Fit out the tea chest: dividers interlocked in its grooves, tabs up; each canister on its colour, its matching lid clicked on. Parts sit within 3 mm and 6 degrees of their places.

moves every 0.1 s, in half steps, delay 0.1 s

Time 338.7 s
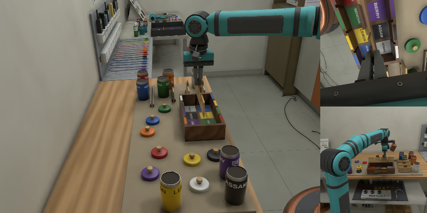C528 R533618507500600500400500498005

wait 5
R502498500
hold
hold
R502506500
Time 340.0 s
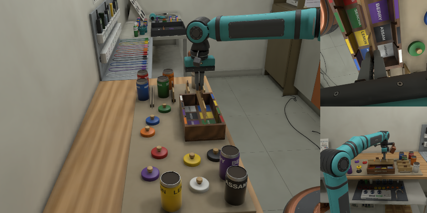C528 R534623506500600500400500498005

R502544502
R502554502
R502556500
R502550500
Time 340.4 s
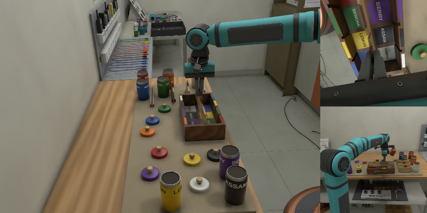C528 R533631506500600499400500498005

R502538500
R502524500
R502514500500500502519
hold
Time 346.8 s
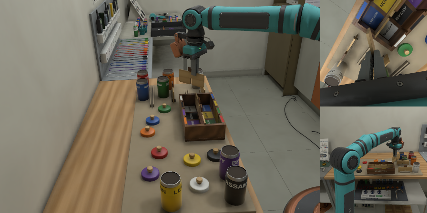C528 R532616529500600500442500419004

R517496450500452500500
R515498450500452500500
R516500450500452500500
R517504452498452501500
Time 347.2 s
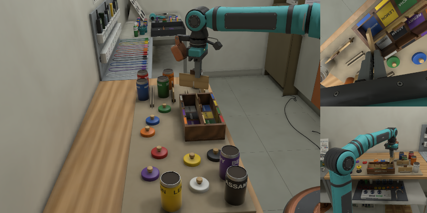C528 R535616522500600501463501407004

R516508453498454501500
R515512459500458500500
R513516467500462500500
R509518477500472500500
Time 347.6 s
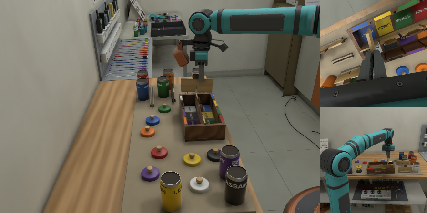C528 R537618514500600500491500400004

R505518486500482500500
hold
hold
hold
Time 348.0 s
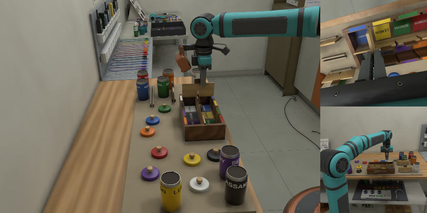C528 R538621512500600500502500400004

R502498498
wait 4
R502498500
hold
hold
R502506500
R502514500
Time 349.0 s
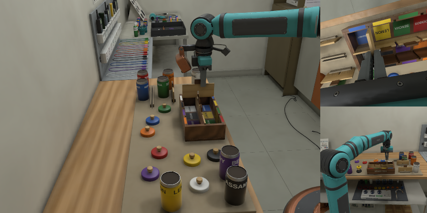C528 R538621512500600500502500400004

R502522500
R502528500
R500534502
R500542502
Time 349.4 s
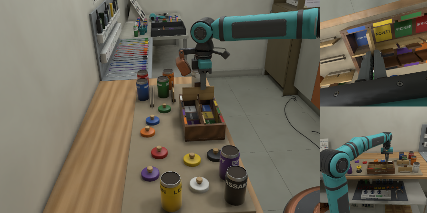C528 R538625512500600500502500400004

R502552502
R502558500
R502554500
R502544498
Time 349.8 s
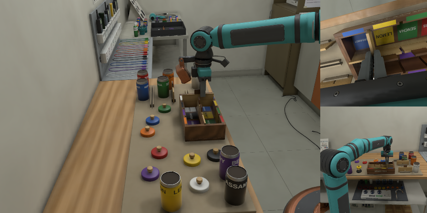C528 R538635513500600500502500400005

R502530498
R502518498500500500520
hold
hold
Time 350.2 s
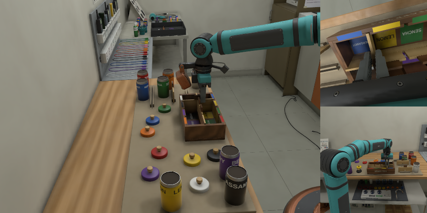C528 R538639512500600500502500400021

hold
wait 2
R502476500
R502452500500498500500
R502424502500494500500
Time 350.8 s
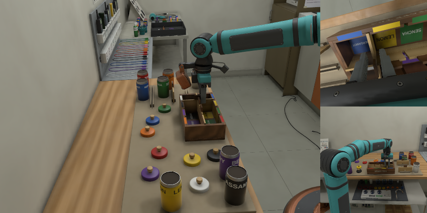C528 R538637513500600500502500400024

R502410508500488500500
R503424522500476500500
R506450534500464500504
R506476545500456500500
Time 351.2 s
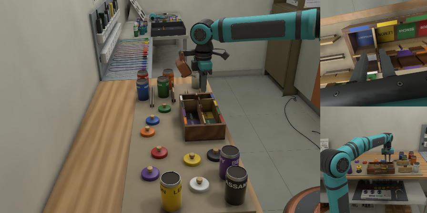C528 R538624515500600500514500401027

R507490551500454500500
R508494553500452500500
R508496552500452500500
R509496552500450500500
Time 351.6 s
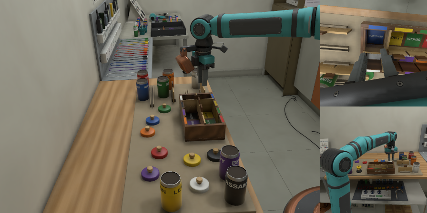C528 R539623524500600500540500408028

R508498551503450499500
R509498552503452499500
R508498552500452500500
R507498552500452500500
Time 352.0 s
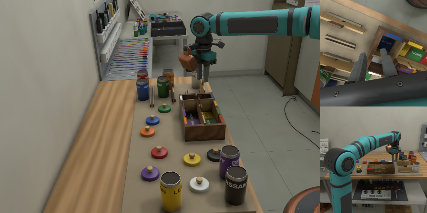C528 R540623532500600500561500421028

R508498553500452500500
R507496551500452500500
R509496551500452500500
R507498551500450500500
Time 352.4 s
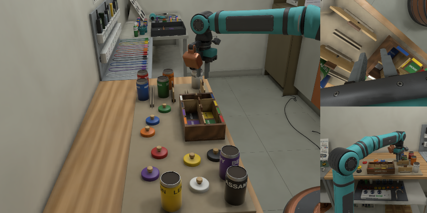C528 R541623542500600500582500443028

R508500550502450499500
R507500552502452499500
R508502552500452500500
R506506552500452500500
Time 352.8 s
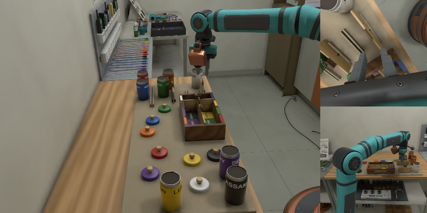C528 R542623549500600500594500465028

R508508550500452500500
R506510542502456500500
R506514535502462500500
R505516524500472500500
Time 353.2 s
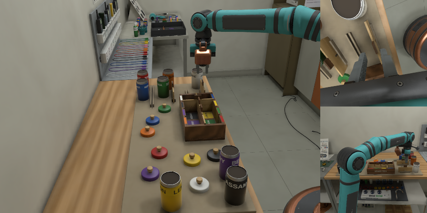C528 R543625558500600500600500494028

R503516514500482500500
R502510504500490500500
R502504500
hold
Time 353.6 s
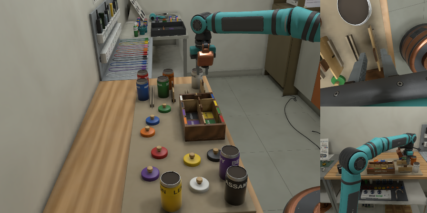C528 R543628560500600500600500502028

hold
R502514498
R502532498
R502552498
R500560498
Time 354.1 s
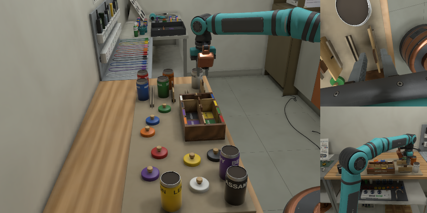C528 R544630560501600500600499502028

R500554496
R500540496
R502522496
hold
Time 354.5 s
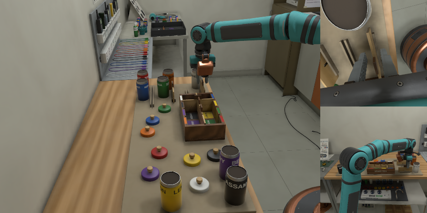C528 R543639560501600500600499502028

hold
R502498498500500502472
hold
hold
